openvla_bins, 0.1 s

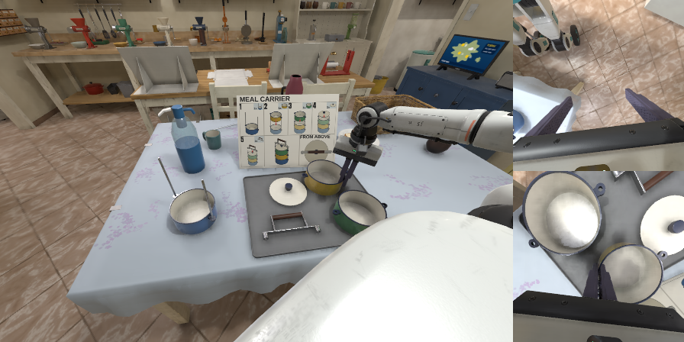R 317 39 681, 0 75 67, -82 -38 42, 4. L -519 264 154, 0 74 67, -80 40 -45, 128. Base. Head -37 42. Camera 1307, 0 -74 -67

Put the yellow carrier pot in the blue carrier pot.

128 124 125 128 128 128 0 128 128 128 128 128 128 255 128 128 128 128 128
